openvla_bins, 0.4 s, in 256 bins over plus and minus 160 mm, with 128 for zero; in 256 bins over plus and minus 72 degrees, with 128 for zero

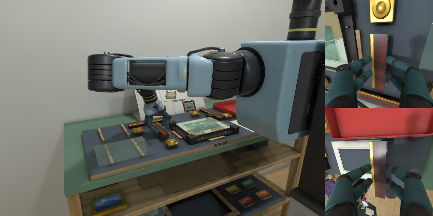R 569 -10 1048, -24 95 19, 88 13 45, 28, tips 18 -23 130, 19 22 130, -19 22 130, -19 -23 130. L -11 87 905, 26 88 40, -87 39 -29, 28, tips 18 22 130, 19 -23 130, -19 -23 130, -19 22 130. Base. Camera 416, -2 -95 -31

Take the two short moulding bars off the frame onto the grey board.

147 155 142 128 128 128 31 128 128 129 128 127 128 128 128 128 128 128 128 129 135 130 128 128 128 31 128 128 128 128 128 128 128 128 128 128 128 128 128 128 128
